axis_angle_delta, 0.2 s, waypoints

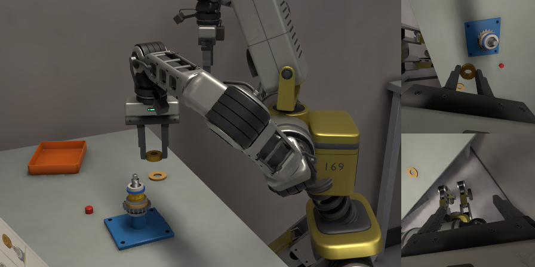R 250 -220 230, 0 0 -100, 0 -100 0, 110. L 341 200 148, 0 1 -100, 99 16 0, 35. Base. Camera 159 1212 607, 7 -92 -38, -100 -8 -1

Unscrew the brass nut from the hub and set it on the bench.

right position: -0.1 0.0 0.0
left position: -2.2 -5.6 -11.3; rotation: -0.02 0.02 -1.00 20.2; gripper: 0.0
base: 0.0 0.0 0.0
